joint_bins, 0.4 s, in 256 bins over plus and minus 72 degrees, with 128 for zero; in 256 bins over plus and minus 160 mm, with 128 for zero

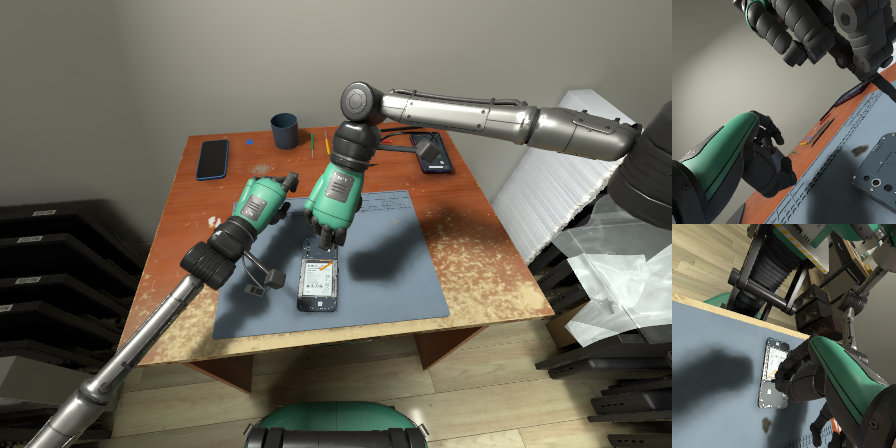R joints 93 24 -96 84 119 -82 -103, 430 -4 846, 10 6 -99, -92 38 -7, 0, tips 13 38 124, 21 48 122, 4 54 123, -9 33 67, -19 34 62. L joints 6 29 -24 111 -5 -8 22, 549 95 824, 73 -26 -63, -52 38 -76, 10, tips 17 -29 107, 18 -65 108, 6 -43 74, -10 -40 66, -21 -40 60. Torso joints 217. Base. Head 0 44. Camera 148 0 1258, 60 0 -80, 0 -100 0

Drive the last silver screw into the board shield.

128 129 128 130 128 130 132 1 128 128 128 128 128 128 128 128 128 128 128 128 128 128 128 128 128 128 128 128 128 128 27 128 128 128 128 128 128 128 128 128 128 128 128 128 128 128 128 128 128 128 128 128
